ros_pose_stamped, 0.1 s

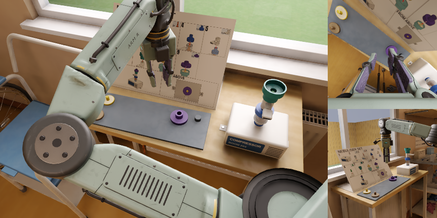R 675 -110 173, 0 0 -100, -33 -94 0, 30. Camera 252 179 647, 53 -37 -77, -61 -79 -4
pose: {position: {x: 0.6746, y: -0.1102, z: 0.1732}, orientation: {x: 0.986, y: -0.166, z: -0.001, w: 0.000}}
gripper: {position: 0.0301}

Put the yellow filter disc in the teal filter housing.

pose: {position: {x: 0.7191, y: -0.0805, z: 0.1530}, orientation: {x: 0.988, y: -0.151, z: 0.005, w: -0.003}}
